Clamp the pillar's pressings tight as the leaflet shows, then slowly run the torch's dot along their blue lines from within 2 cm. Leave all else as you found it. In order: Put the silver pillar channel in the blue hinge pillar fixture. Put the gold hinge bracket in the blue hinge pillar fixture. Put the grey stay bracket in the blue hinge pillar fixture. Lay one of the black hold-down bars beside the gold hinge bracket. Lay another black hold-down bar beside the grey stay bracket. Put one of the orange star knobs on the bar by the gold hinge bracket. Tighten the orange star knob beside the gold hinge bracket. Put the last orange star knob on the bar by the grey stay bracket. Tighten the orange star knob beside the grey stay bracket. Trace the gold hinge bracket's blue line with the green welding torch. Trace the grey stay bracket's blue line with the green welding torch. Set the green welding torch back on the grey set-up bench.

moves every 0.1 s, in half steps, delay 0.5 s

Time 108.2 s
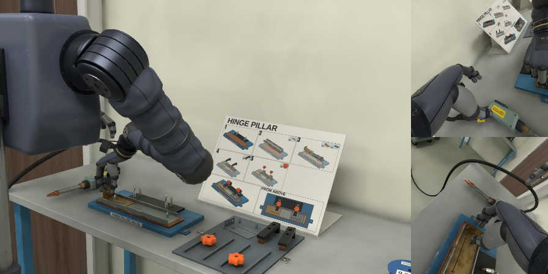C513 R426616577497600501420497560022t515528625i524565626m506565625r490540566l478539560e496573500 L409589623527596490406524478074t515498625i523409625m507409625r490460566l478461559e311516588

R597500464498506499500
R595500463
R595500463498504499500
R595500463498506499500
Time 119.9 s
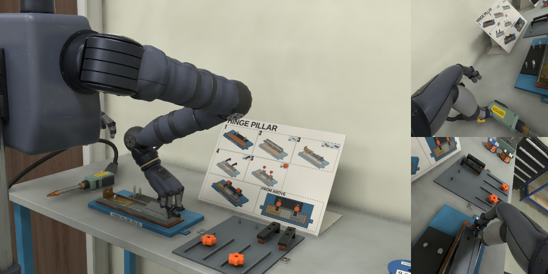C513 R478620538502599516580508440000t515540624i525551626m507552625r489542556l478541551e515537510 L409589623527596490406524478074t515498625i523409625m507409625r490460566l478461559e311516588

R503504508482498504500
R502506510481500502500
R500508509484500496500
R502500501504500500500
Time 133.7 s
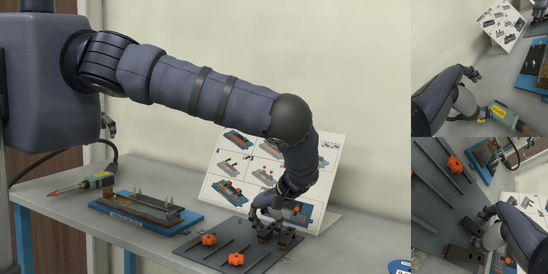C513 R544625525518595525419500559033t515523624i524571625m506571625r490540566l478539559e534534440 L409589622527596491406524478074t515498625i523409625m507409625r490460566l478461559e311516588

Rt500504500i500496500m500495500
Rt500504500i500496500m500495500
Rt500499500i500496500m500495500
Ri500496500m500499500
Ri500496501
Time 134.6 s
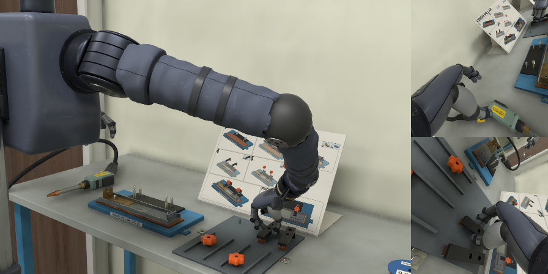C513 R544625525518595525419500559021t515527625i524563625m506562626r490540566l478539559e534535440 L409589622527596491406524478074t515498625i523409625m507409625r490460566l478461559e311516588

Rt503529489i498486495m499486494l501500497
Rm499485493r500500497
Rr500500497l501500498
Rt503528489l500500498
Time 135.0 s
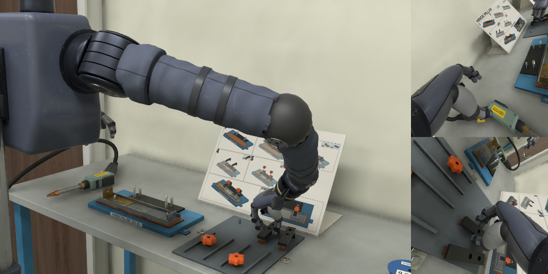C513 R544625524518595525419500559018t515528624i523561625m506561625r490540566l479539559e534535440 L409589622527596491406524478074t515498625i523409625m507409625r490460566l478461559e311516588

Rr500500497l500500498
R500498500
R500494500r500501497l500501498
R500490500
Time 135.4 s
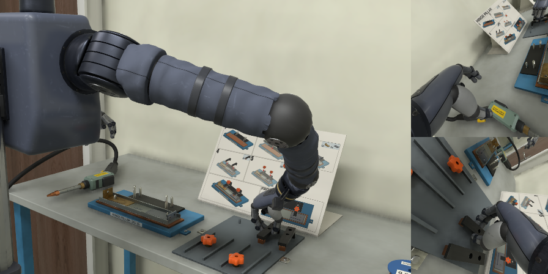C513 R544625524518595525419500559016t515530624i524561625m505561625r490540562l479539556e534535440 L409589622527596491406524478074t515498625i523409625m507409625r490460566l478461559e311516588

R500474500
R495460502t502528489r500501498l500501498
R469458518
R439466532499500502500
R417478543r500502499l500501500
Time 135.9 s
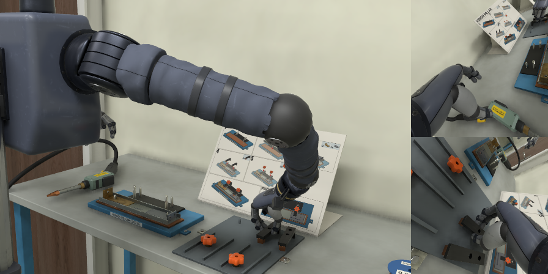C513 R544624525518595525419500559016t516530624i524561625m505561625r490540558l478540553e534534440 L409589622527596491406524478074t515498625i523409625m507409625r490460566l478461559e311516588

R409486550e510488537
R407490551499500502500
R407490549
R407492549497500501500
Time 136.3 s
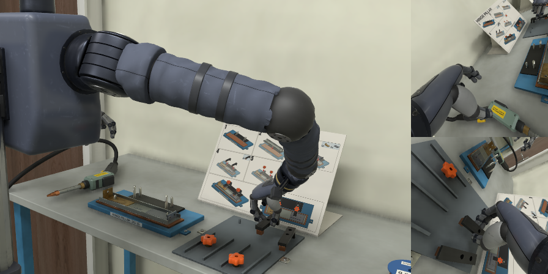C513 R540617527518595525419500559016t515530624i524561625m505561625r490542556l478541551e535530439 L409589622527596491406524478074t515498625i523409625m507409625r490460566l478461559e311516588

R407490549
R407490549499500502500
R407490549
R407490549499500502500
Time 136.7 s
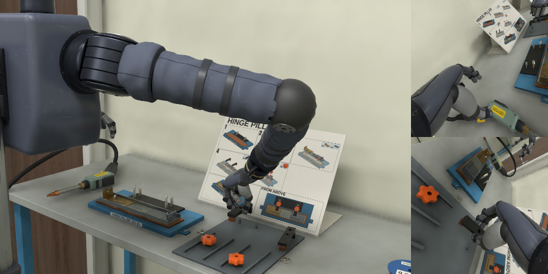C513 R520614537517596524419500559016t515530624i524561625m505561625r490543556l478542551e537528448 L409589623527596490406524478074t515498625i523409625m507409625r490460566l478461559e311516588

R406490548
R406492548e481546560
R407490549499500502500t501528489e473572549
R407490549e463586546
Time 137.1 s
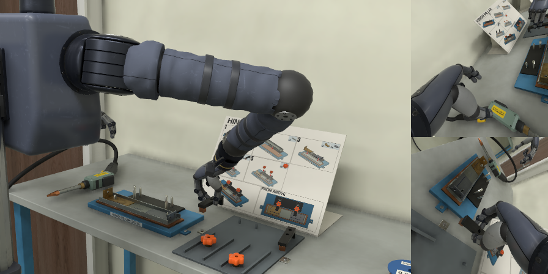C513 R500613548516596523419500559016t515530624i524561625m505561625r490543556l478542551e538525464 L409589622527596491406524478074t515498625i523409625m507409625r490460566l478461559e311516588

R407490549e453588548
R407490549500502500500e443588550
R407490549e433586551
R413492548499500502500e426582548
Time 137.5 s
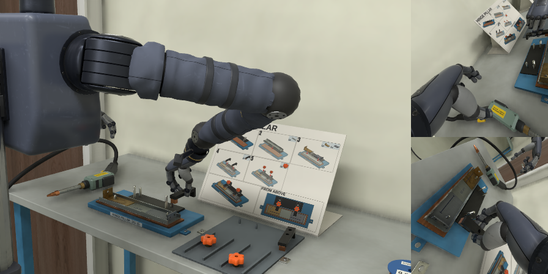C513 R480611559516596522419500558016t515530624i524561625m505561625r490543556l478542551e534534478 L409589623527596491406524478074t515498625i523409625m507409625r490460566l478461559e311516588

R423496541e424574540
R450510524e439560518
R477520511e460546500
R495516502e480526494
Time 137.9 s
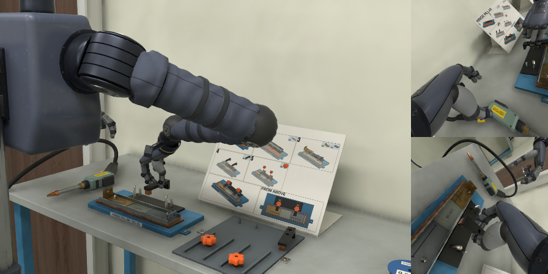C513 R459609570515597521419500559016t515530624i524561625m505561625r490543556l478542551e522553489 L409589622527596491406524478074t515498625i523409625m507409625r490460566l478461559e311516588

Re493508496
hold
R500498500500500500500
hold
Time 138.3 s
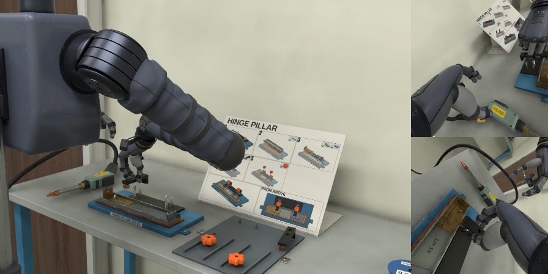C513 R445610578514597520419500559016t515530624i524561625m505561625r490543556l478542551e509567494 L409590623527596490406524478074t515498625i523409625m507409625r490460566l478461559e311516588

R498500499
R498504499500498500500
R500506500
R500504500
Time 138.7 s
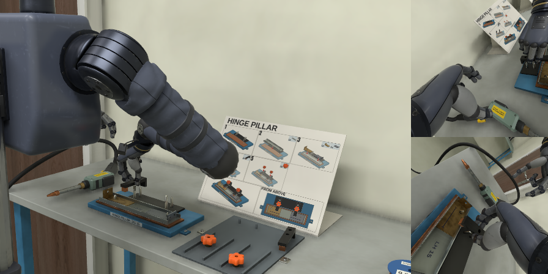C513 R445612578514597520419500559016t515530624i524561625m505561625r490543556l478542551e508568493 L409589622527596491406524478074t515498625i523409625m507409625r490460566l478461559e311516588

hold
R498500499
R501504498
R501506498
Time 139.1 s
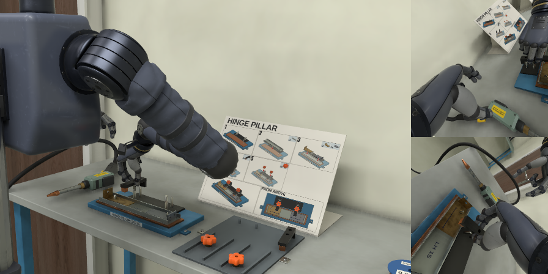C513 R445613578514597520419500558016t515530624i524561625m505561625r490543556l478542551e507568493 L409589622527596490406524478074t515498625i523409625m507409625r490460566l478461559e311516588

R501508498
R498508499
R498508499
R500508500
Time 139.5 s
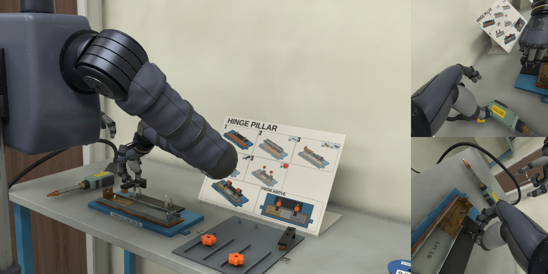C513 R445613578514597520419500558016t515530624i524561625m505561625r490543556l478542551e507568493 L409589623527596490406524478074t515498625i523409625m507409625r490460566l478461559e311516588

R500508500
R500508500
R501508498
R501508498
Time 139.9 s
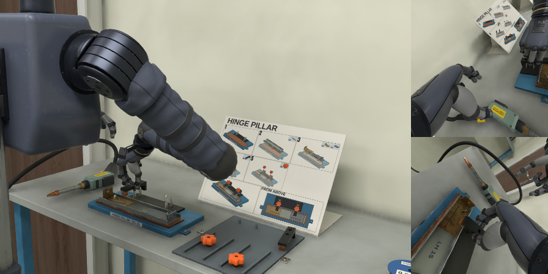C513 R445615578514597520419500558016t515530624i524561625m505561625r490543556l478542551e507569493 L409589623527596490406524478074t515498625i523409625m507409625r490460566l478461559e311516588

R500508500
R500508500
R500508500
R501508498
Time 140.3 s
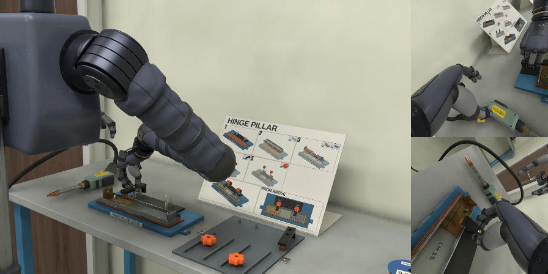C513 R445617578514597520419500558016t515530624i524561625m505561625r490543556l478542551e506570492 L409589623527596490406524478074t515498625i523409625m507409625r490460566l478461559e311516588

hold
hold
Rt501528489m500485492
R500500500
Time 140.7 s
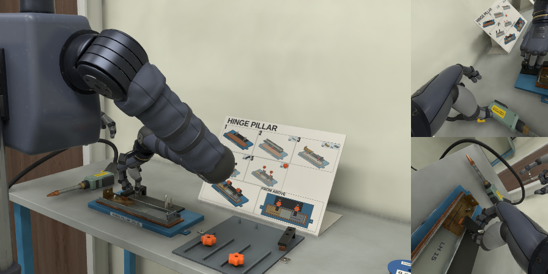C513 R445619578514597520419500558016t515530624i524561625m505561625r490543556l478542551e506571492 L409589623527596490406524478074t515498625i523409625m507409625r490460566l478461559e311516588

R500502500t501521493i498490497m500488495
Rt500508498i499497499m500496499
Rt500499500i500501500m500501500
Rt500498500i501502500m500502500
Rt500497500i501503500m500503500
Rt500497500i500504500m499504500
Rt500494500i500507500m500507500r500498504l501498502
Rt501496500l500499503
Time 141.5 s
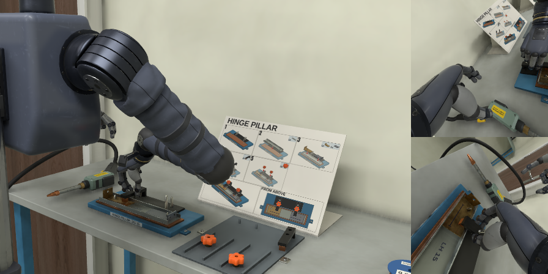C513 R445620578514597520419500558018t514529624i523562625m505561625r490543556l478542551e505571492 L409589622527596491406524478074t515498625i523409625m507409625r490460566l478461559e311516588

Rt501498500m501504500r500498507l501498505
R500498500r500500504l500499503
Rr500500504l501498503
Rl501499503
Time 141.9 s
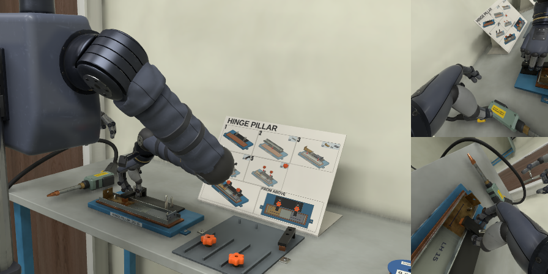C513 R445621578514597520419500558025t514525624i524566625m505565625r490543556l478542551e505571492 L409589622527596490406524478074t515498625i523409625m507409625r490460566l478461559e311516588

R500498500r500500502
Rr500500502
R500494500l500500501
R500476500r500499501
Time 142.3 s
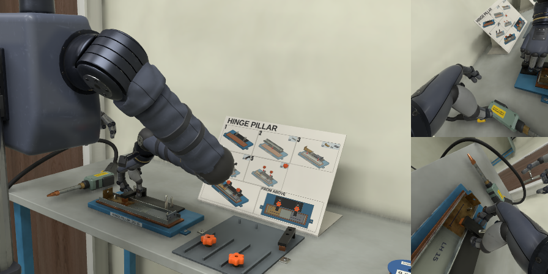C513 R445620578514597520419500558033t515522624i524570625m506571625r490541563l478539556e505571492 L409589622527596490406524478074t515498625i523409625m507409625r490460566l478461559e311516588

R504458497e516480508
R525446486501498498500
R550442472
R576462458500496500500
R592486448500496500500
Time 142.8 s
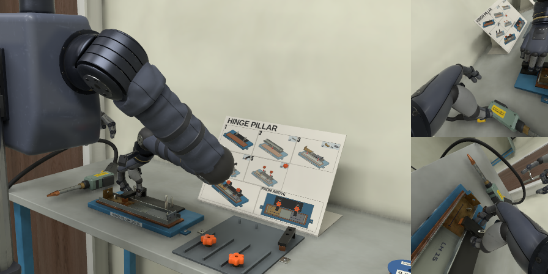C513 R445619578514597520419500558033t515522624i524570625m506571625r490541566l479538559e506570492 L409589622527596491406524478074t515498625i523409625m507409625r490460566l478461559e311516588

R598500445500496500500e556466421
R598500445500496500500
R597500446500496500500
R597500446500496500500
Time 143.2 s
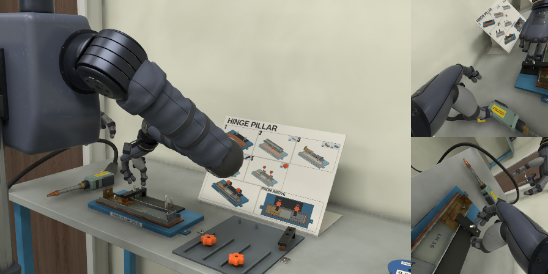C513 R452608574515597521418500557033t515522624i524570625m506571625r490540566l479538559e515564486 L409589623527596490406524478074t515498625i523409625m507409625r490460566l478461559e311516588

R597500446501494498500
R597500446
R598500445500496500500e518460433
R600500445500496500500
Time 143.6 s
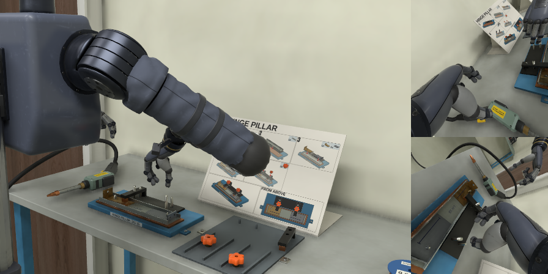C513 R474607562514596522416500554033t515522624i524570625m506571625r490540566l479538559e526557468 L409589622527596490406524478074t515498625i523409625m507409625r490460566l478461559e311516588

R599500447501496498500
R597500446501496498500
R597500446501496498500
R595500445500496500500
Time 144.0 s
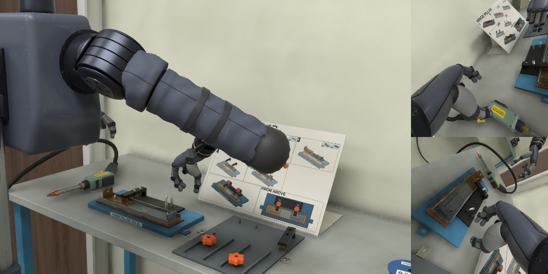C513 R495607550514596523414500552033t515522624i524570625m506571625r490540566l479538559e531549452 L409589622527596490406524478074t515498625i523409625m507409625r490460566l478461559e311516588

R597500446500496500500
R600500445501494498500
R598500445
R594502447499496497500
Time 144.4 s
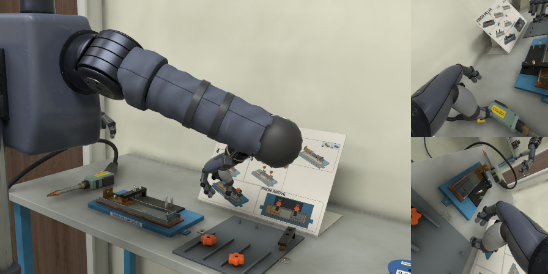C513 R516607539514596525413500549033t515522624i524570625m506571625r490540566l479538559e531543439 L409589622527596490406524478074t515498625i523409625m507409625r490460566l478461559e311516588

R587514452499496497500
R573528459500496500500
R541538476
R515538492
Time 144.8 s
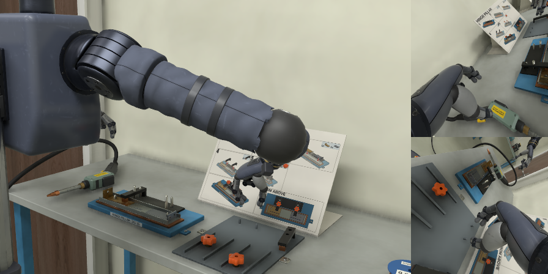C513 R538607527513596526411500546033t515522624i524570625m506571625r490540566l479538559e531540434 L409589622527596491406524478074t515498625i523409625m507409625r490460566l478461559e311516588

R500524500
hold
hold
hold
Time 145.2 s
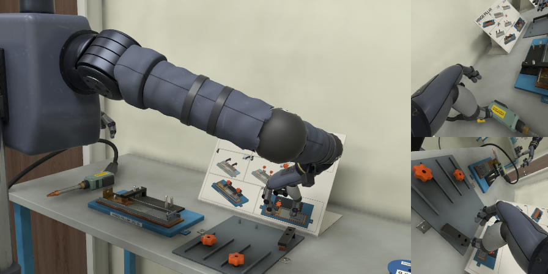C513 R555611517513595527410500543033t515522624i524570625m506571625r490540566l479538559e531541435 L409589622527596491406524478074t515498625i523409625m507409625r490460566l478461559e311516588

R498512499
R498524499501502498500
R496534498
R498534499
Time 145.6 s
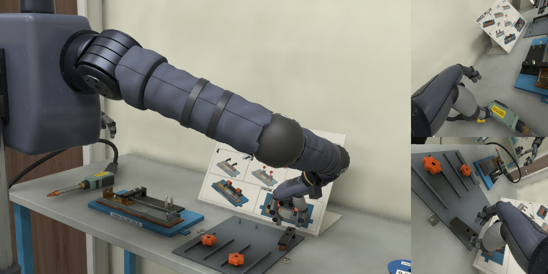C513 R556615517513596527410500543033t515522624i524570625m506571625r490540566l479538559e531543436 L409589622527596491406524478074t515498625i523409625m507409625r490460566l478461559e311516588

R498530499
R500524500
R500514500
hold
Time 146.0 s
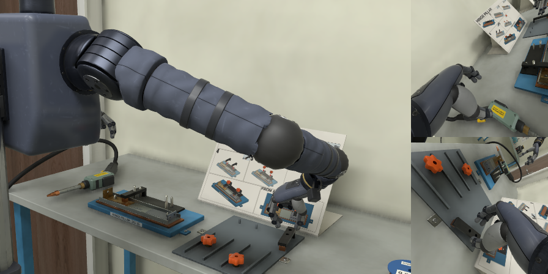C513 R555618516514595527410501544033t515522624i524570625m506571625r490540566l479538559e530544437 L409589622527596491406524478074t515498625i523409625m507409625r490460566l478461559e311516588

hold
hold
hold
Rt500504500i500496500m500496500
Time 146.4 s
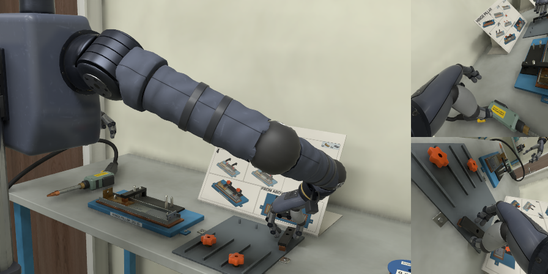C513 R555625516514595527410501544033t515522624i524570625m506571625r490540566l479538559e530547438 L409589622527596491406524478074t515498625i523409625m507409625r490460566l478461559e311516588

Ri500495500m500495500
Rt500504500i500495500m500495500
Rt500504500i500495500m500495500
Ri500495500m500495500
Rt500504500i500495500m500495500
Rt500499500m500495500
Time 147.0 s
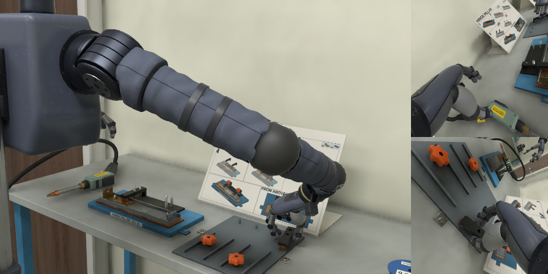C513 R555625516514595527410501544027t515525624i524567625m506568625r490540566l479538559e530547438 L409589622527596491406524478074t515498625i523409625m507409625r490460566l478461559e311516588

Rt501510497i499495498m500496498r500500499l500501500
Rt502522493i498491496m500492495r500500497l500501498
Rt503531488i498487495m500488493l501500497
Rt503529489i498487495r500500497l501500497
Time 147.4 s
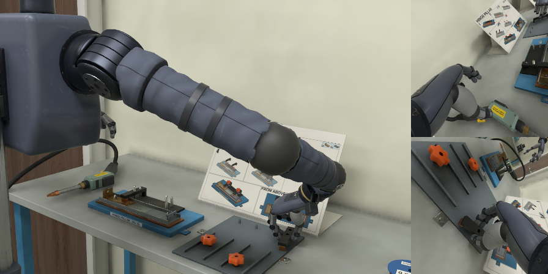C513 R555625516514595527410501544019t515527625i524562626m506562626r490540566l479538559e530547438 L409589622527596491406524478074t515498625i523409625m507409625r490460566l478461559e311516588

Ri498486495m499487494r500500497l501501498
Rl500500498
Rr500500497l500500498
hold
Rr500500497l500501498
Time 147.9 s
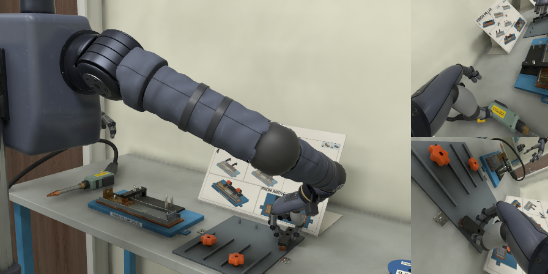C513 R555625516514595527410501544016t516530624i524561625m507561625r490540563l479539557e530547438 L409589622527596491406524478074t515498625i523409625m507409625r490460566l478461559e311516588

R500496500
R500490500
R500472500r499501499l500501498
R494458504
R466458518500502500500
R434466533499504502500r500501499l500501499
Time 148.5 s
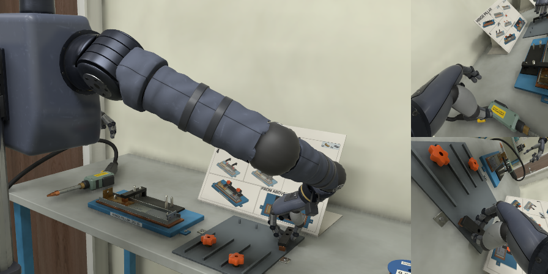C513 R555625516514595527410501544016t516530624i524561625m506561625r491540559l479540553e530547438 L409589622527596491406524478074t515498625i523409625m507409625r490460566l478461559e311516588

R413476543499506502500
R406484548497506501500
R401490548499506502500r500502499
R403490549499506502500
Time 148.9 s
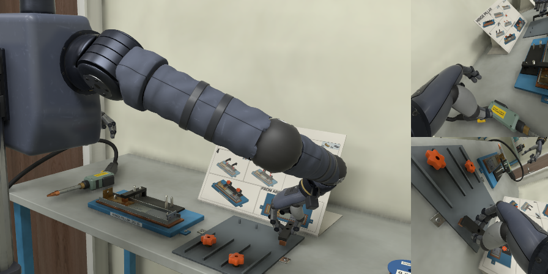C513 R554619517514595527410501544016t516530624i524561625m506561625r490541557l478541551e530544435 L409589622527596491406524478074t515498625i523409625m507409625r490460566l478461559e311516588

R403490549499506502500
R402486551499506502500
R403488549499506502500e504510540
R403488549499506502500
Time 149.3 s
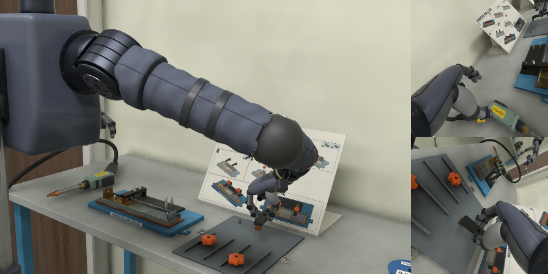C513 R535614527515596525412501548016t516530624i524561625m506561625r490542556l478542551e530543435 L409589622527596491406524478074t515498625i523409625m507409625r490460566l478461559e311516588

R403488549499506502500
R403490549499506502500
R403488549499506502500
R404488547499506502500
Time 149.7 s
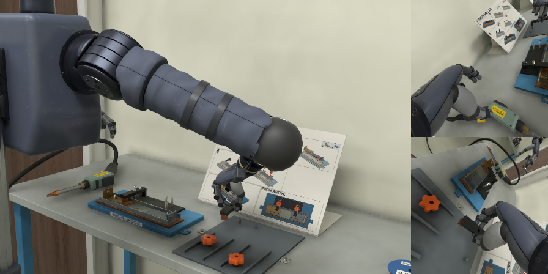C513 R514612537515596523415501552016t516530624i524561625m506561625r490543556l478542550e531546442 L409589622527596491406524478074t515498625i523409625m507409625r490460566l478461559e311516588

R407490545499506502500
R416494540499504502500e480530566
R445506528
R475520514500502500500
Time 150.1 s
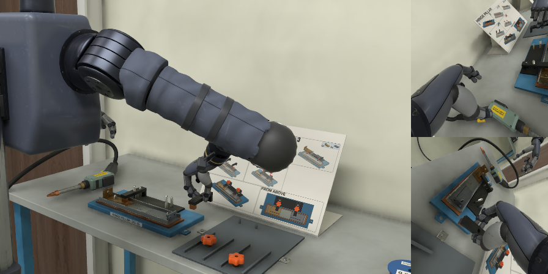C513 R493610548515597521417501556016t516530624i524561625m506561625r490543556l478542550e530552454 L409589622527596491406524478074t515498625i523409625m507409625r490460566l478461559e311516588

R492516503
R499504497
hold
hold
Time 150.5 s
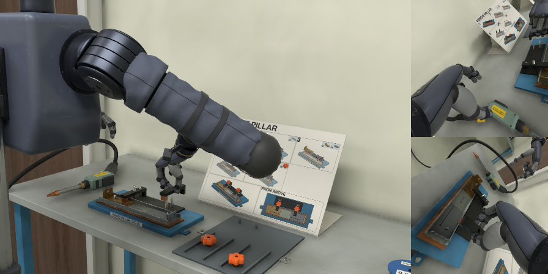C513 R474609558515597520419500558016t516530624i524561625m506561625r490543556l478542550e525558467 L409589623527596490406524478074t515498625i523409625m507409625r490460566l478461559e311516588

hold
R500502500
R500504500498500499500
R500506500
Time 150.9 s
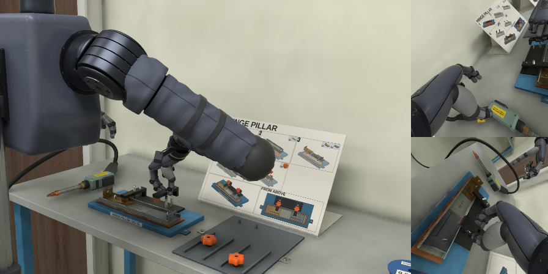C513 R472612558515597520419500559016t516530624i524561625m506561625r490543556l478542550e524560468 L409589622527596491406524478074t515498625i523409625m507409625r490460566l478461559e311516588

R499504502497500501500
hold
R500500500
R500504500
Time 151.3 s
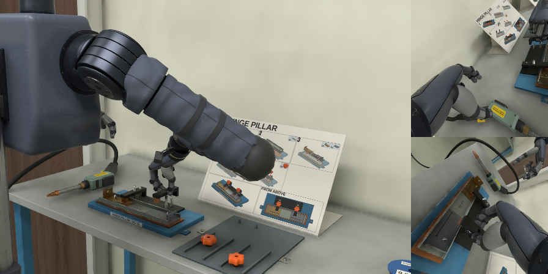C513 R472612559515597520419500559016t516530624i524561625m506561625r490543556l478542550e524560468 L409589623527596490406524478074t515498625i523409625m507409625r490460566l478461559e311516588

R499506497
R498508499
R500508500
R500508500
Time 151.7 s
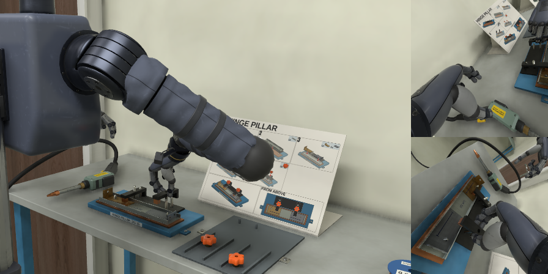C513 R472613559515597518419501559016t516530624i524561625m506561625r490543556l478542550e524560469 L409589623527596490406524478074t515498625i523409625m507409625r490460566l478461559e311516588

R501508498
R501510498
R501508498
R498508499
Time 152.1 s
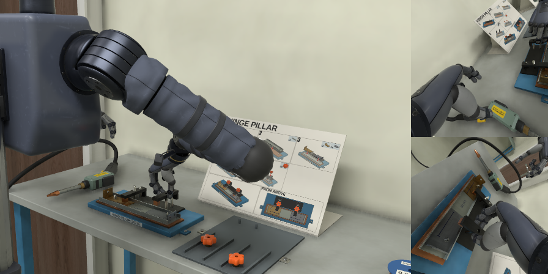C513 R472615559515597518419501559016t516530624i524561625m506561625r490543556l478542550e523561469 L409589622527596491406524478074t515498625i523409625m507409625r490460566l478461559e311516588

R498508499
R500508500
R500508500
R500508500
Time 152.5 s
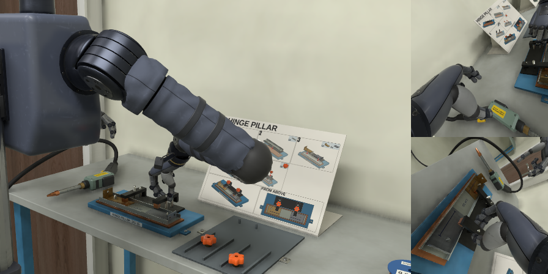C513 R472617559515597518419501559016t516530624i524561625m506561625r490543556l478542550e523562468 L409589622527596490406524478074t515498625i523409625m507409625r490460566l478461559e311516588

R500508500
hold
R499502497
hold
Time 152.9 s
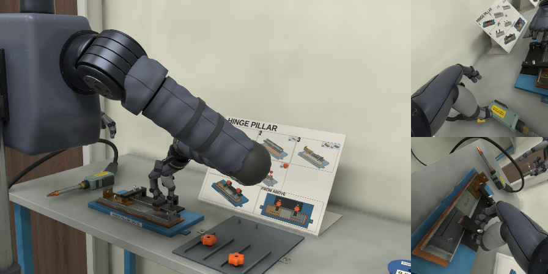C513 R472619559515597518419501559016t516530624i524561625m506561625r490543556l478542550e522563468 L409589623527596490406524478074t515498625i523409625m507409625r490460566l478461559e311516588

hold
R500498500
hold
hold
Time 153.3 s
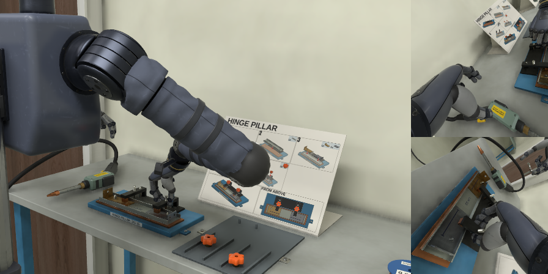C513 R472620559515597518419501559016t515530624i524561625m506561625r490543556l478542550e522563468 L409589622527596491406524478074t515498625i523409625m507409625r490460566l478461559e311516588

hold
R500500500t503524492i497488496m499489496
R500502500t501510497i499495498m500495498
Rt500499500i500501500m500501500
Rt500498500i501502500m500502500
Rt500497500i500503500m500503500
Rt500497500i500504500m500504500
